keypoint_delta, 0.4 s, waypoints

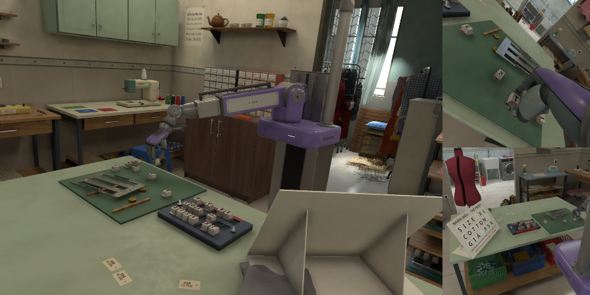R -257 447 1309, 0 100 0, -64 0 -77, 4, tips 15 30 122, 16 64 123, 7 33 77, -8 29 70, -17 31 61. Base. Camera 518, 2 27 96, 100 -8 0

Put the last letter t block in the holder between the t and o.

R500492501498500496504500502t500505499i501494499m500500500r500500498l500500500 B500500500
